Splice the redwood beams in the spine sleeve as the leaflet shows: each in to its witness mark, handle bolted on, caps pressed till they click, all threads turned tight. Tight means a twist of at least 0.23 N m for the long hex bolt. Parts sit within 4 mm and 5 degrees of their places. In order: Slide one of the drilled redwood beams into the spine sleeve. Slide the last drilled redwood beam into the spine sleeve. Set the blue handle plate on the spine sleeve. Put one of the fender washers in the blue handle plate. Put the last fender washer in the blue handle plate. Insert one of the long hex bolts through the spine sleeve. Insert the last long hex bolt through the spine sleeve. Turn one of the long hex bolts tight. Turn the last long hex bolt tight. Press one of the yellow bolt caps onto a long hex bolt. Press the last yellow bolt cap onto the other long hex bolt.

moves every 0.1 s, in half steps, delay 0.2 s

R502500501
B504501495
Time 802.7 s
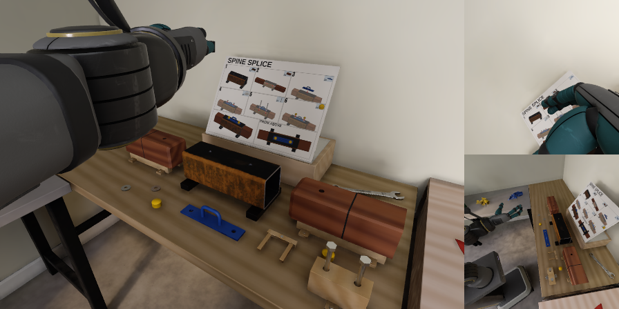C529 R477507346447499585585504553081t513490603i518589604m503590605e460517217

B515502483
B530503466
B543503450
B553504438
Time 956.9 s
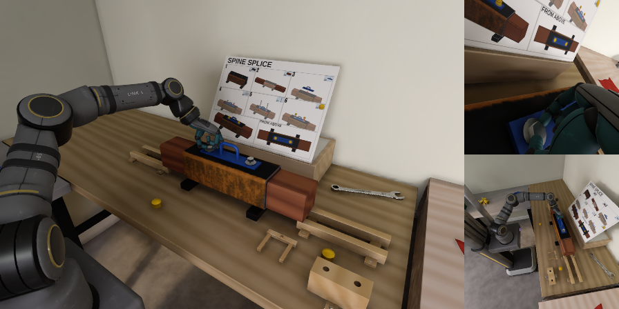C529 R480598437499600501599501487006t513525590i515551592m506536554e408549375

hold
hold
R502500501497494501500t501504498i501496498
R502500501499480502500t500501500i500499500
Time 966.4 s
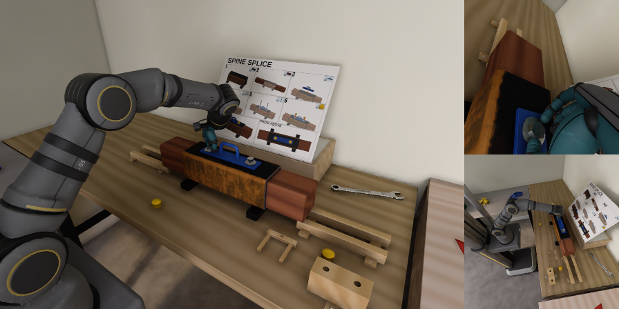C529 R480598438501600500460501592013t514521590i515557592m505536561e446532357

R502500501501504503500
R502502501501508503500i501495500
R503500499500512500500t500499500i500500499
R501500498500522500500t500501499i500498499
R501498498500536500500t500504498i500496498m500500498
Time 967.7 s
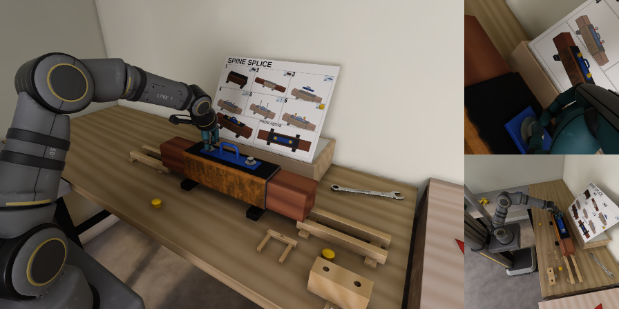C529 R481598438498600498542502591006t513525590i515551591m505536557e428525355

R493500502500638494500
R494498504500636494500t505507497i501495498m500501498
R496500505500618494500
R495502507500578496500t506508497i501494498
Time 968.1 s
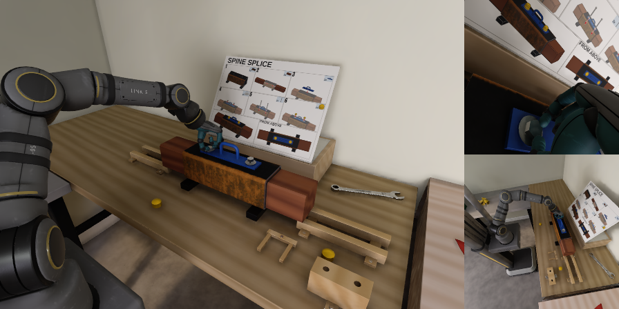C529 R481598437497600499593503538004t510526590i515549591m505536554e410535366

R501500503499478502500t507507497i501495498m500501499
hold
hold
Rt506507498
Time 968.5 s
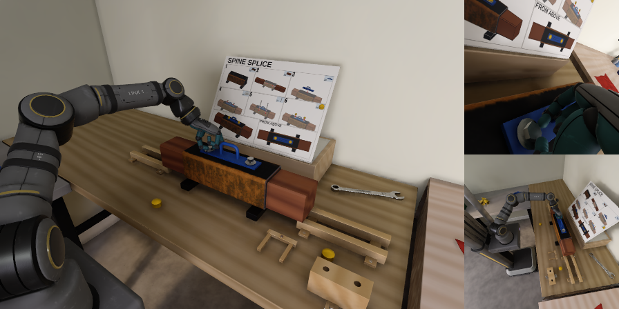C529 R481598436499600500600501493003t507527590i516548590m505537553e408546373

hold
hold
Rm500500501
R496502511499498497500t505503499i500500499m500499503
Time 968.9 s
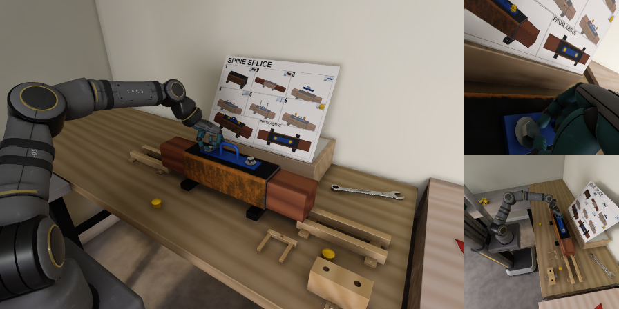C529 R481597436498600500599502512003t510528590i516548591m505538552e407541370

R493500514500498496500t505497500i499506500m500499507
R491500518500496496500t504494501i498510501m500501507
R494502517500484496500t505493501i498510501m500499506
R499506508499470497500t505495501i499505501m500500504
R503504499500462500500t502498499
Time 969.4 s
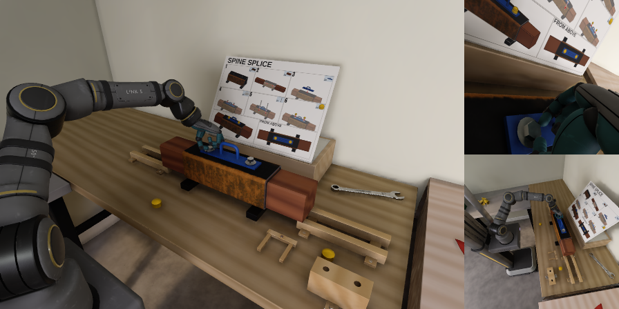C529 R481597437499600500599501513007t510525591i515552591m505537558e407541370

R503502499500462500500
R503500499500474500500m500500501
Rt499501500
hold
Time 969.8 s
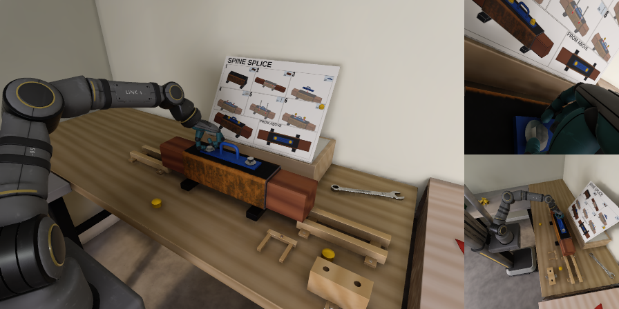C529 R480598438500600500595500530014t515521590i514558592m505537562e407538368

R500500500500498500500
hold
hold
R503498499500502500500t501505500i501495500
R504496495500508500500
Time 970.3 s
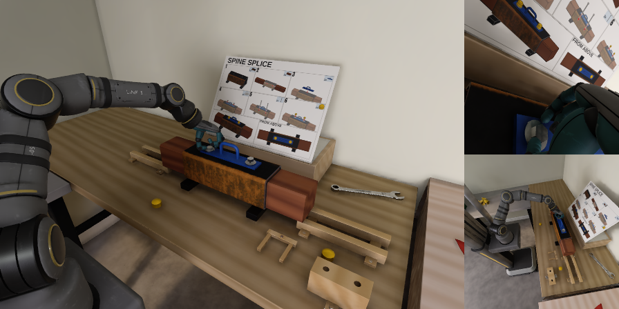C529 R480598438500600500593500536013t514521590i514558592m505537562e408536367

R504496495500510500500i501495500
Rt500500499i500498498
Rt500506497i501492496m500500498
Rt501512494i502487492m500500497
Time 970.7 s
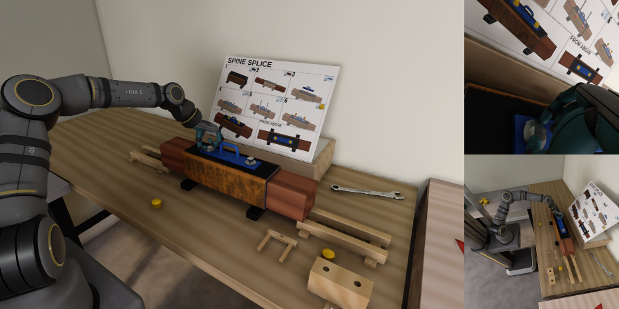C529 R481598438501600500595500532010t515524591i515555593m505537563e408537367

Rt502516492i503485492
Rm500500497
Rt502518491i503485492m500500497
hold
